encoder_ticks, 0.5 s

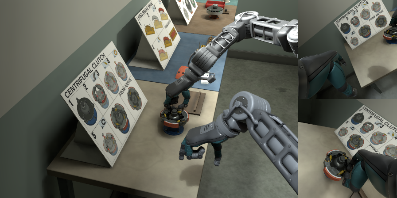R joints 55 75 -68 128 48 -59 50, 477 -261 60, 0 1 -100, 98 19 0, 3, tips 18 33 106, 18 58 107, 7 44 68, -10 42 60. L joints 82 54 -79 129 57 -77 60, 469 118 159, 0 0 -100, -95 30 0, 56, tips 15 2 124, 15 -95 126, 6 -43 74, -10 -40 66. Torso joints 289. Base. Camera 656 793 802, -6 -84 -55, -100 7 1
2676,2899,1272,3506,2598,1374,2619,3,18,33,106,18,58,107,7,44,68,-10,42,60,2979,2663,1145,3521,2701,1177,2725,56,15,2,124,15,-95,126,6,-43,74,-10,-40,66,289,0,0,2048

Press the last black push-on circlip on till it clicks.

2676,2899,1274,3507,2600,1369,2623,0,17,37,105,19,53,106,7,44,65,-10,42,58,2980,2663,1146,3522,2703,1176,2725,56,15,2,124,15,-95,126,6,-44,74,-10,-40,66,288,0,0,2048
